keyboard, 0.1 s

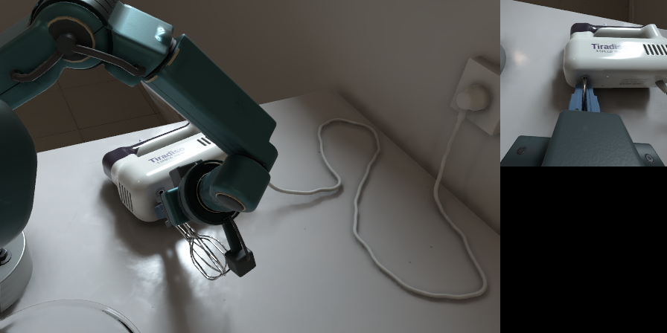R -69 491 487, -38 74 56, 83 0 56, 5. Camera 534, 6 64 77, 100 -9 0

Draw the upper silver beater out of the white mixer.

> d9 r3 s1 k2 l2 x1
